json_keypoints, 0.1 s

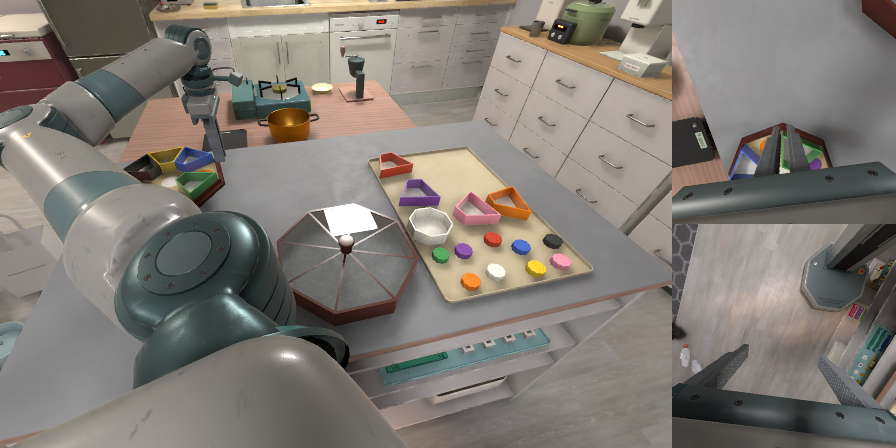R 437 -394 294, 0 0 -100, 0 100 0, 128. L 153 848 99, -1 1 -100, -32 -95 -1, 12. Base. Head 62 44. Camera 90 74 538, 34 63 -70, 88 -47 0
{"right": {"points": [437.6, -393.6, 414.2, 437.4, -467.6, 294.2, 437.4, -319.6, 294.1]}, "left": {"points": [154.2, 846.6, 218.8, 148.2, 832.8, 98.6, 158.4, 863.5, 98.9]}, "base": [0.0, 0.0, 0.000], "head": [1.083, 0.770]}

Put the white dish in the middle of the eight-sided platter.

{"right": {"points": [437.9, -393.7, 414.2, 437.5, -467.7, 294.2, 437.5, -319.7, 294.3]}, "left": {"points": [216.8, 787.8, 217.3, 209.8, 773.1, 97.4, 223.9, 802.2, 97.3]}, "base": [-0.1, 0.1, 0.000]}
